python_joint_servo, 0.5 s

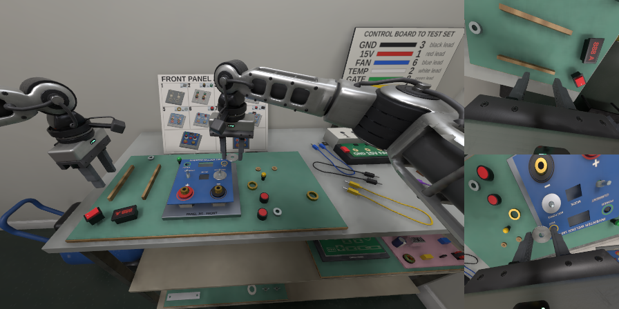R joints 96 12 -86 75 -85 97 -108, 489 -20 101, 0 0 -100, 16 99 -1, 36. L joints 113 63 -111 100 -80 88 -50, 441 326 80, 0 0 -100, -100 -7 0, 47. Torso joints 329. Base. Camera 127 -4 376, 80 -4 -60, -4 -100 0
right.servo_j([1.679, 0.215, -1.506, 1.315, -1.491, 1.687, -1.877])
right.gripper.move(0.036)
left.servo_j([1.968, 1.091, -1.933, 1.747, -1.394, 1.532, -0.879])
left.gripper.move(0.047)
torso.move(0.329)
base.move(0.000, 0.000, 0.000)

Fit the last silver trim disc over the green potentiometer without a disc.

right.servo_j([1.709, -0.076, -1.491, 1.146, -1.474, 1.692, -1.750])
right.gripper.move(0.028)
